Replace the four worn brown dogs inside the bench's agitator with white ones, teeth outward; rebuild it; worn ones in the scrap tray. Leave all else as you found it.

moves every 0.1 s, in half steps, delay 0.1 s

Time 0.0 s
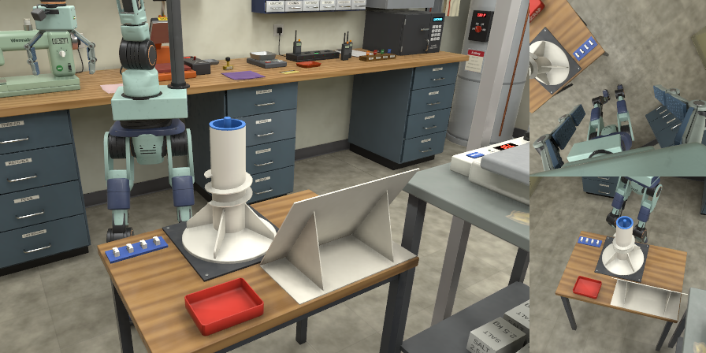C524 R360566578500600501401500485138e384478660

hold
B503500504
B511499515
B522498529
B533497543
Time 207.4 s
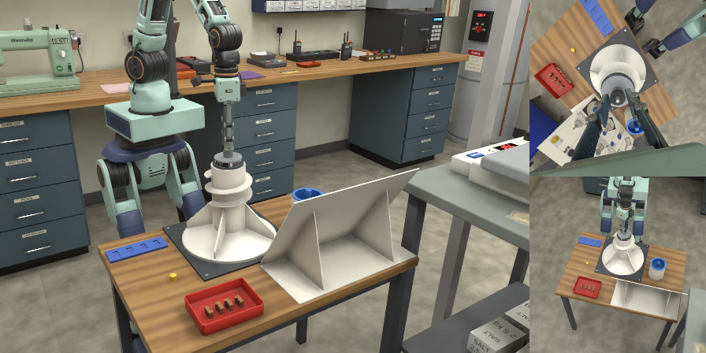C524 R476607554500600500483500598041e431481605

hold
hold
R500486500500500500494
R499470498
R496452495
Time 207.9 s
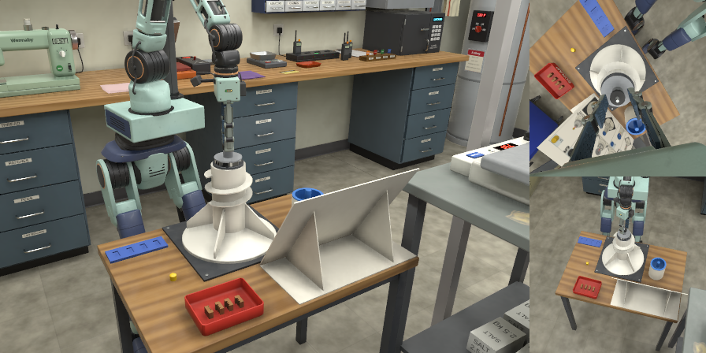C524 R476606554500600500483500598044e430481605

R492444490500498500500
R482462473
R471492456500496500500
R463530442501496502500
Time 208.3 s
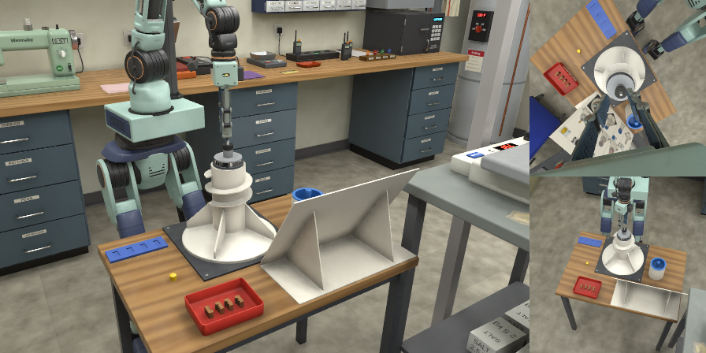C524 R474595551500600500482500598040e425480608

R458556435501496502500
R456570434500494500500
R459572437498494501500
R459576441498494501500
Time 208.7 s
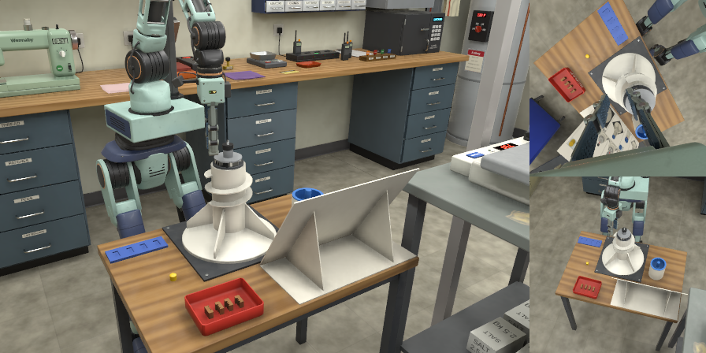C524 R466606537500600501478499598040e431483598

R462580444498494501500
R463582446497494499500
R465580445497494499500
R466582447498494501500
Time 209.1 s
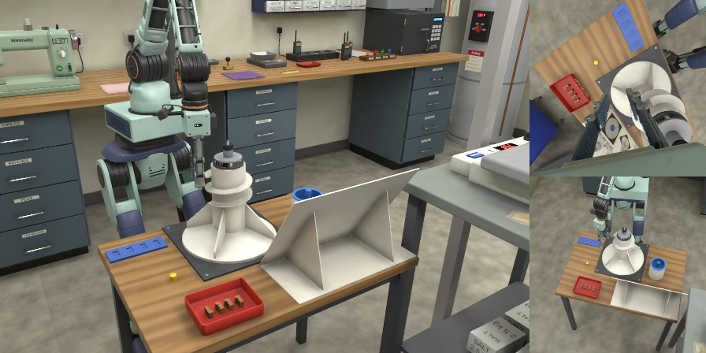C524 R457623524500600501473499596040e437491583

R468586448498494501500
R468586453498494501500
R469586454
R471590456499494498500
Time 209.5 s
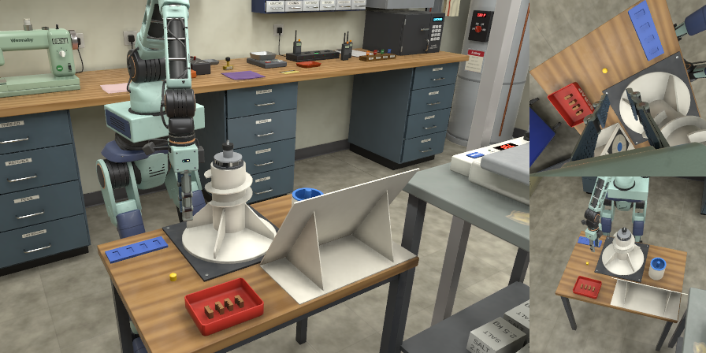C524 R450642513499600501469499595040e439503567

R472592457499494498500
R474588463498494501500
R482576473498496501500
R491560484
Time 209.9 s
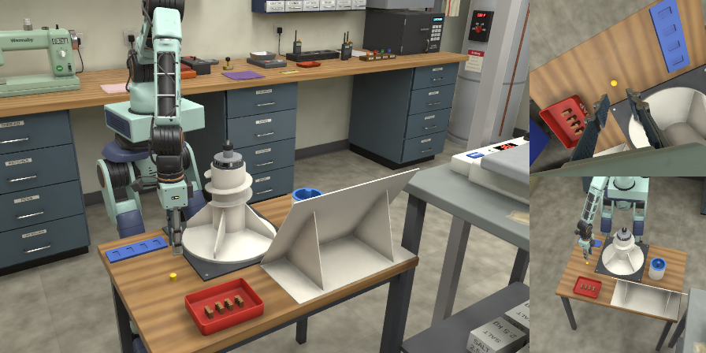C524 R444662504500600501465499594040e438519552

R495542493
R497532499
R500524500
R500514500
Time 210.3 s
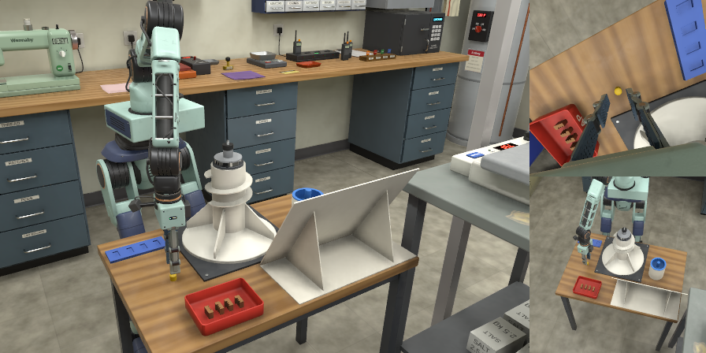C524 R443673502500600501465499594040e438527547

hold
hold
hold
R498506501
R498512501
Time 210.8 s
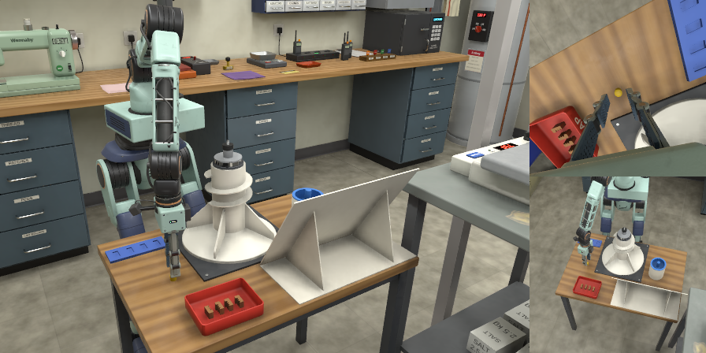C524 R443674502500600500465500594040e438529546

R498518501
R498520501
R500520500
R502516499
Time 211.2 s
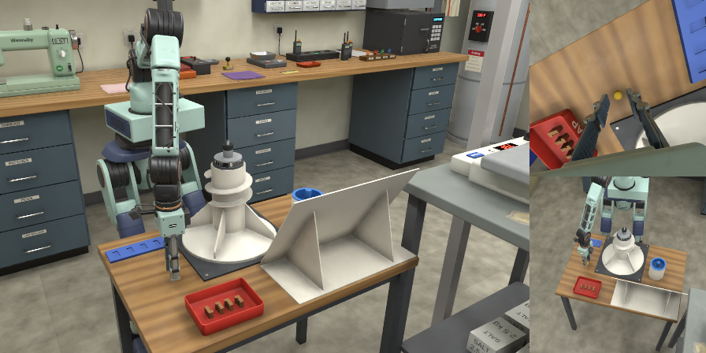C524 R442678502500600500465499594040e438531545

R500510500
hold
hold
hold
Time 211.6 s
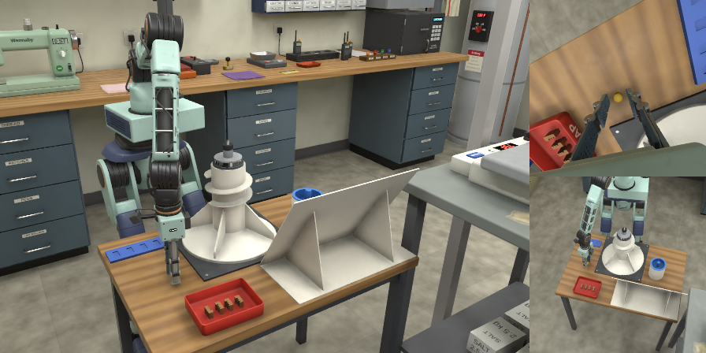C524 R442680502500600500465500594040e438533544

R500500500500500500460
hold
hold
hold
hold
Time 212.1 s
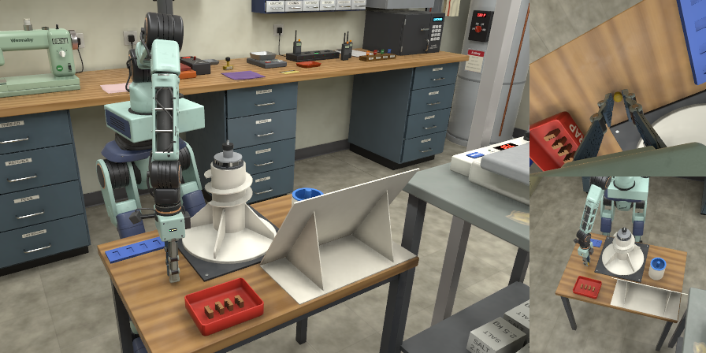C524 R442680502500600500465500594017e438533544

hold
hold
hold
R500486500
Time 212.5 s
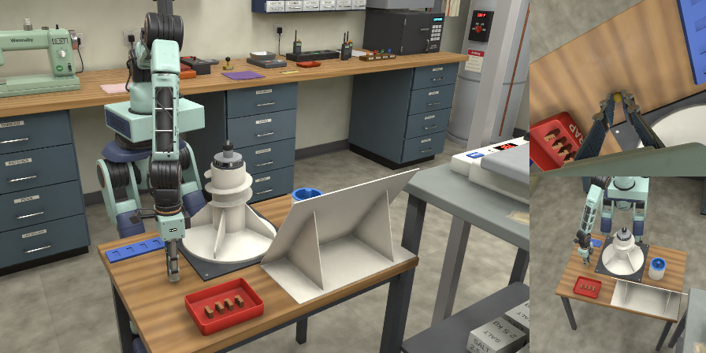C524 R442680502500600500465500594016e438533544

R503468501
R505442507500494500500
R508424514500488500500
R514410524500484500500e491424542
